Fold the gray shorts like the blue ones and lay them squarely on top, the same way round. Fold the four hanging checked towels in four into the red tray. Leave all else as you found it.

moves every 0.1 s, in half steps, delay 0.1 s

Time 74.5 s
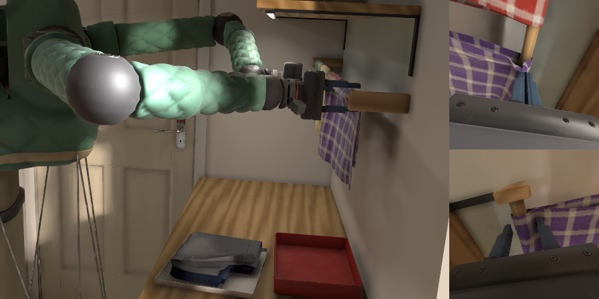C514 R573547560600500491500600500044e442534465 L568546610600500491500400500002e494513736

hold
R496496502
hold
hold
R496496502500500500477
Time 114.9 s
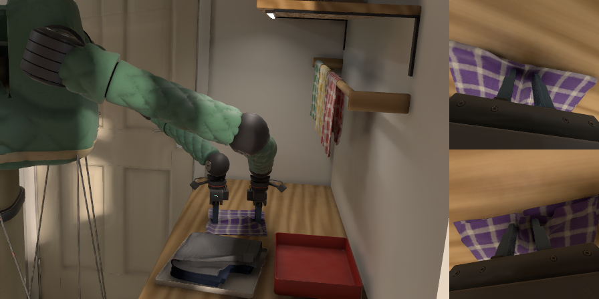C514 R534689719501600500500500400024e510580606 L494689718500600500500500600025e419598813

hold
hold
R498504496500500500495 L498504498500500500493
hold
R498504498500500500497
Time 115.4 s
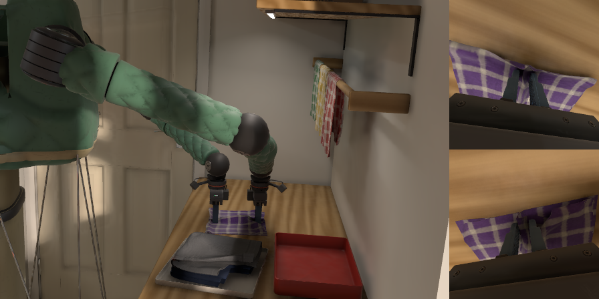C514 R534689719500600500500500400019e510581606 L494689718500600500500500600019e419598813

hold
R498504496500500500496 L498504500502500500494
hold
hold
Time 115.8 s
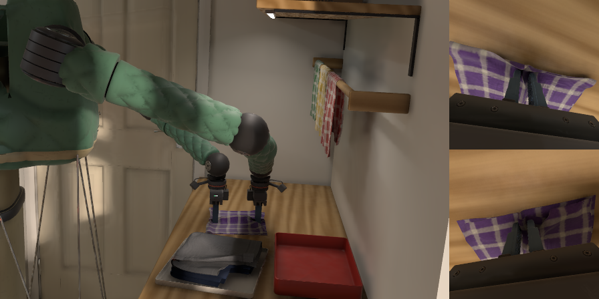C514 R534689719500600500500500400013e510580606 L494689718500600500500500600015e419598813

hold
R498504498500500500493 L498504500500500500493
R498504498500500500493 L498504500500500500493
L498506498500500502495
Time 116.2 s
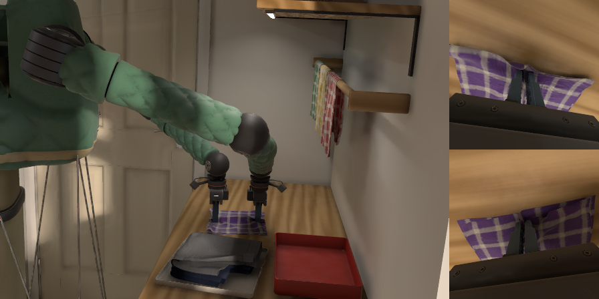C514 R534689719501600500501500400004e510580606 L494689718501600500500500600010e419598813

L498506498500500502495
hold
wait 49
R498500496 L496504500
R498494496 L496500500502498500500
